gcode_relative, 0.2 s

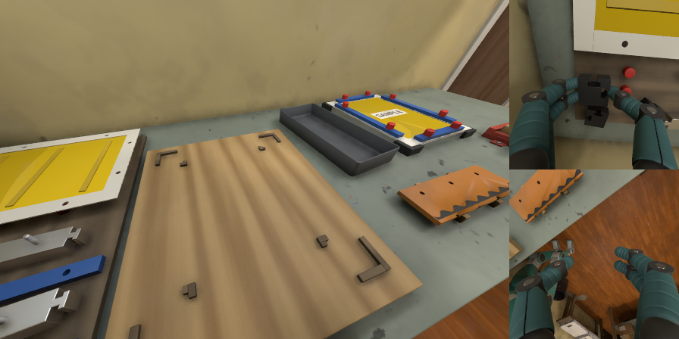R 333 -431 200, -1 0 -100, 1 -100 0, 59, tips 0 -39 146, 12 38 147, -12 38 147. L 319 685 55, 3 2 -100, -85 -53 -4, 38, tips 0 27 145, 12 -28 146, -12 -28 146. Base. Head 12 41. Camera 191 17 246, 74 15 -66, 20 -98 0

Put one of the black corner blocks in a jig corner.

T1 G91 G1 X0.0 Y0.0 Z0.0 A0.0 B0.0 C0.0 S60.4
T2 G91 G1 X6.5 Y-15.9 Z19.2 A-0.5 B-0.2 C-2.5 S22.5
